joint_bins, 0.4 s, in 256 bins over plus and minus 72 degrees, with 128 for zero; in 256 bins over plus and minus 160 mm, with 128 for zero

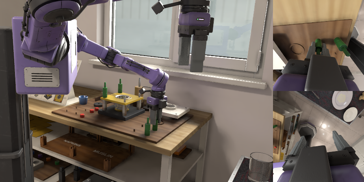R joints 161 65 35 99 -21 -124 66, 450 -400 419, 0 0 -100, 0 -100 0, 94. L joints 63 40 97 95 -81 -98 31, 495 160 58, -1 1 -100, -81 -59 0, 24. Torso joints 821. Base. Camera 228 -1065 515, 13 96 -24, 99 -13 4

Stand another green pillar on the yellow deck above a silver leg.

128 128 128 128 128 128 128 255 132 131 128 132 133 124 132 1 128 128 128 128
